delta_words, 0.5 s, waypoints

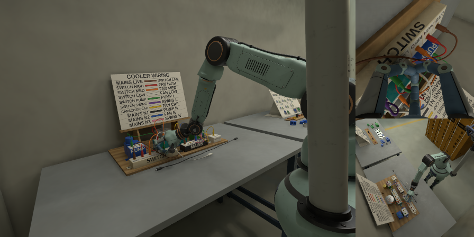R -132 352 898, -81 51 29, -46 -86 21, 0, tips 0 -6 131, 9 3 135, -7 4 135. Base. Camera 1227, -1 22 98, 100 6 0

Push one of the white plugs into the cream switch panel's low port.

R right 0 tipaway 0 open 10t500509493i477488480m522487480 B500500500
